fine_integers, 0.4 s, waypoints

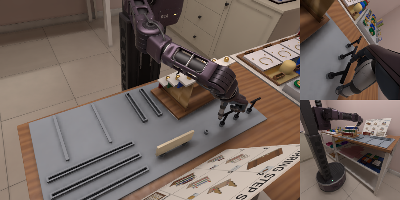R 634 -77 885, 17 2 -99, 2 100 2, 42, tips 13 2 104, 12 77 106, 5 36 63, -9 34 56, -18 33 50. Base. Camera 865 -580 1399, -57 40 -72, 51 86 8
63352,-7685,88489,325,29696,286,4208,1256,187,10440,1214,7683,10554,484,3627,6282,-887,3356,5596,-1774,3305,4980,0,0,0

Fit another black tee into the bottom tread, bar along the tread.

63205,-7660,88443,326,29686,267,3716,1256,687,10440,1214,7283,10554,558,3627,6303,-897,3346,5597,-1824,3309,4988,-21,-4,-1
